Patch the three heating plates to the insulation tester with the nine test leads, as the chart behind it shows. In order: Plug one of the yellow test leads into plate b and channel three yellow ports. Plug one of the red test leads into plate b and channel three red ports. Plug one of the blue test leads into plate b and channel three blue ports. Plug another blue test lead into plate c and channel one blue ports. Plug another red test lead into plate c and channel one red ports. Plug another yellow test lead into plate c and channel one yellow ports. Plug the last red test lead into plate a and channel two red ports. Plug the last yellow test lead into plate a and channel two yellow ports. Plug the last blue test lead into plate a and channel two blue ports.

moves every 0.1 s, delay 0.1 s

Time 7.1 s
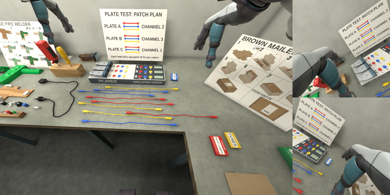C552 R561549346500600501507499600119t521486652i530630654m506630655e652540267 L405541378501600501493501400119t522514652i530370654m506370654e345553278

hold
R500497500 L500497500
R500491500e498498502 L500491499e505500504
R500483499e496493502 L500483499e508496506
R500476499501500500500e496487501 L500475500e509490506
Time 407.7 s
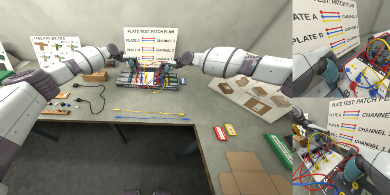C552 R529623406450585484469499595008t522537653i523578655m508554591e628548299 L486625424545585473447500415000t523454653i524428654m509444578e392568319

Rt500501500m500501505
hold
hold
Ri500500499
Ri500499500
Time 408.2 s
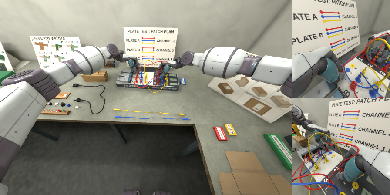C552 R529623406450585484469499595008t522538653i523579655m509554595e628548299 L486625424545585473447500415000t523454653i524428654m509444578e392568319

R498504501m500501500
R498505501
Rm500501499
Lt501478491
Rm499501499
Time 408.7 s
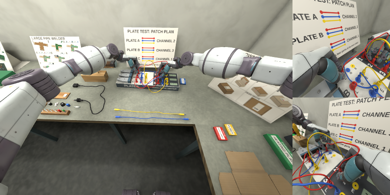C552 R529623406450585485469499595008t522538653i523578655m509555594e627548299 L486625424545585473447500415000t522454653i524428654m509444578e392568319

Ri500499500
hold
Rt499502500i500498500
Rt500505500i501495500m500499500
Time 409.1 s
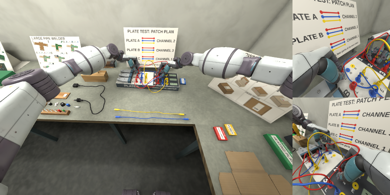C552 R529624406450585485469499595007t522538653i523577655m508555593e627548299 L486625424545585473447500415000t522454653i524428654m509444578e392568319

Rt500505500i501495500
Rt500505500i501495500
Rt500505500i501495500
Rt500506498i500494498
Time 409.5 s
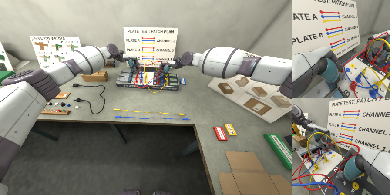C552 R529623406450585485469499595000t522543654i524572656m508554593e627548299 L486625424545585473447500415000t522454653i524428654m509444578e392568319

Rt501516495i502484495m501500497
Rt502525491i504476490m501499496
Rt503526490i505474489m500500496
Rm500500496
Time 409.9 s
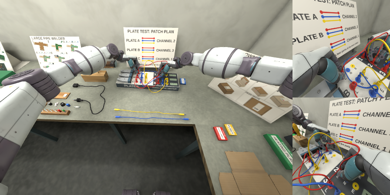C552 R529624406450585484469499595000t521545653i524570655m509553589e627548299 L486625424545585473447500415000t522454653i524429654m509444578e392568319

Rm500500496
Rm500500496
Rm500500496
hold
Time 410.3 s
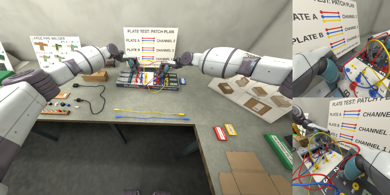C552 R529624406450585484469499595000t521545653i524570655m508554584e627548299 L486625424545585473447500415000t522454653i524429654m509444578e392568319

Rm500500496
hold
R499500499 L500498500
R499498499m500501498 L501497500
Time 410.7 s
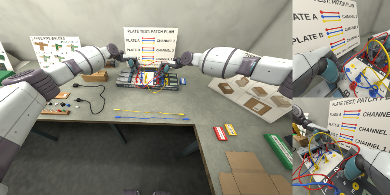C552 R529623406450585484469500595000t521545653i524570655m508554581e627548299 L486625424544585472447500415000t522454653i524428654m509444578e392567319

R499498499
R499498499 L500497500
hold
hold
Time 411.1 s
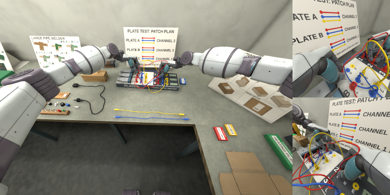C552 R529623406450585484469500595000t520545653i524570655m508555580e627548299 L486625424544585472447500415000t521454653i524429654m509444578e392567319

hold
L500497500
L500495499
hold
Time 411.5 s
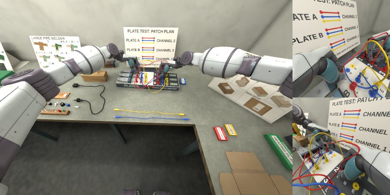C552 R529623406450585483469500595000t520545653i524570655m508555580e627548299 L486624423544585472447500415000t521454653i524428654m509444578e392567319

L500495500
Lt504478492i504523490
L500496500
hold
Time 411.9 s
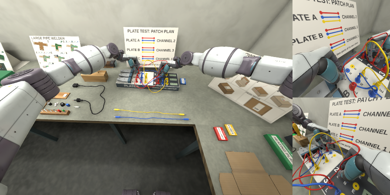C552 R529623406450585483469500595000t520545653i524570655m508555580e627548299 L486624424544585472447500415000t520454653i524429654m509444578e392567319

hold
R499496499 L500494500
R499495499 L500492500
R499493500 L500491500
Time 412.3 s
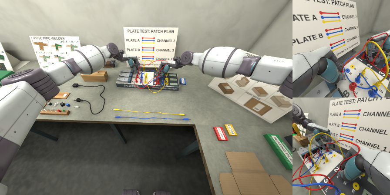C552 R529623405450585483469500595000t519545653i524570655m508555580e627548299 L487623424544585472447500415000t520454653i524429654m509444578e392567319

R500492500 L499491499
Re500494501
Le499497501
hold
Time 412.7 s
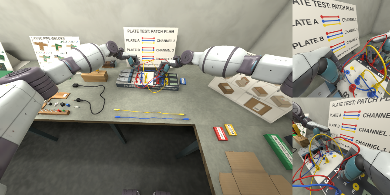C552 R528621406450585483469500595000t519545653i525570655m508555579e627546299 L486621424545585472447500415000t521454653i524429654m509444578e391565319

hold
L500502500
hold
L500501500
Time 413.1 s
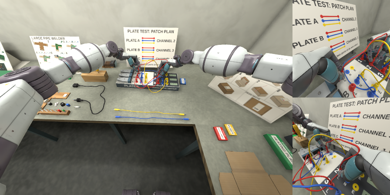C552 R529621406450585483469500595000t519545653i525570655m508555579e627546299 L486621424545585473447500415000t521454653i524429654m509444578e391565319

L500503500
L500504501
hold
hold
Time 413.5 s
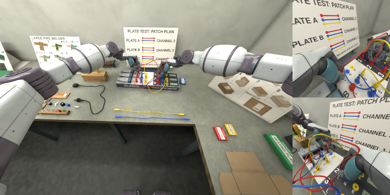C552 R529621406450585483469500595000t519545653i525570655m508555579e627546300 L486622424545585472447500415000t521454653i524429654m509444578e392565319

hold
R499490500 L500490500t504477492i504522491
R499479500 L500478500
R500469501 L500469500
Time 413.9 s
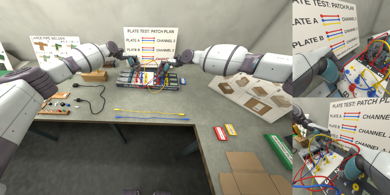C552 R528617405450585483469500595000t519546653i525570655m508555579e628544299 L486618424545585473447500415000t521454653i524429654m509444578e391564319

R501469500 L501470499
R500472500e502483499 L501472500e497484502
R499477500 L500476501
R499485501 L499485501
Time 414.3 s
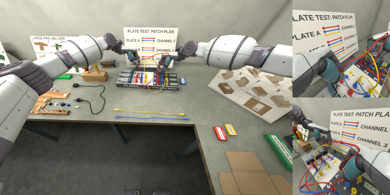C552 R528606406450585484469500595000t519546653i525570655m508555579e629538298 L487607424545585473447500415000t521454653i524429654m509444578e389558320

hold
hold
hold
hold
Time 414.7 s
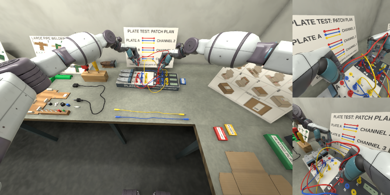C552 R528605406450585483469500595000t519546653i525570655m508555579e629537298 L486606424545585472447500415000t521454653i524429654m509444578e389557320

hold
R501514500498500500500 L500514499498500500500
R502527500496500500500 L501528499496500499500
R502535500 L501535500496500499500
R500528502e496513502 L501528502t505477491
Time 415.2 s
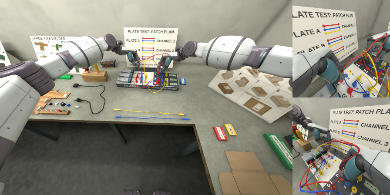C552 R529613406450584480469503595000t519546653i525570655m508555579e628543299 L487614424545584469447497415000t521454653i524429654m509444578e392562320

R500516501 L500516500
R500505499
R501500498500501500500
R500500499
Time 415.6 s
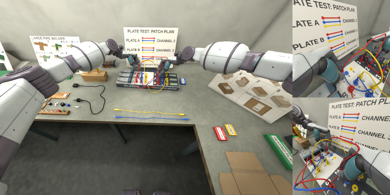C552 R529618406450584480469503595000t519546653i525570655m508555579e627545300 L487618424545584469447497415000t522454653i524429654m509444578e393565320

hold
hold
hold
R500499500
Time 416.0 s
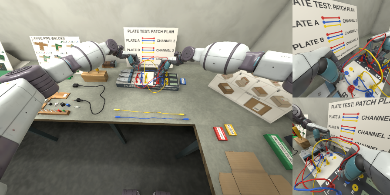C552 R529618406449584480469504595000t519546653i525570655m508555579e627544300 L487618424545584469447497415000t522454653i524429654m509444578e393564320

L499499499
R500499500
hold
hold
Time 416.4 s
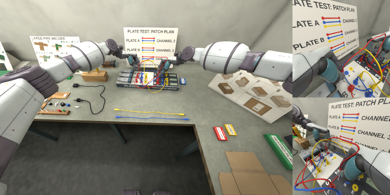C552 R529617406449584481469504595000t519546653i525570655m508555579e627544300 L486618424545584469447497415000t522454653i524429654m509444578e392564320

hold
R501504500 L501504501
R501509500 L501508502
R500511500 L500511502
R500510500 L500509501
